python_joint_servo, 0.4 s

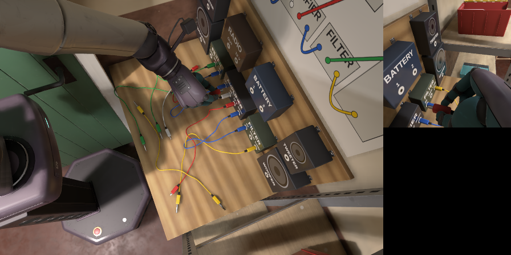R joints 0 35 20 110 93 -57 7, 589 1 300, 64 -1 -77, -2 -100 0, 2, tips 16 34 124, 16 57 126, 7 45 63, -10 43 55, -22 42 50. Torso joints 840. Base. Camera 404 -233 892, 15 27 -95, 92 -38 4
arm.servo_j([-0.001, 0.606, 0.357, 1.915, 1.615, -0.993, 0.119])
arm.gripper.move(0.002)
arm.move_thumb(0.016, 0.034, 0.124)
arm.move_index(0.016, 0.057, 0.126)
arm.move_middle(0.007, 0.045, 0.063)
arm.move_ring(-0.010, 0.043, 0.055)
arm.move_little(-0.022, 0.042, 0.050)
torso.move(0.840)
base.move(0.000, 0.000, 0.000)

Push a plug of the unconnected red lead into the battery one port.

arm.servo_j([0.021, 0.741, 0.327, 1.700, 1.653, -1.006, 0.018])
arm.gripper.move(0.000)
arm.move_thumb(0.017, 0.044, 0.121)
arm.move_index(0.018, 0.046, 0.122)
arm.move_ring(-0.010, 0.044, 0.055)
arm.move_little(-0.022, 0.042, 0.051)
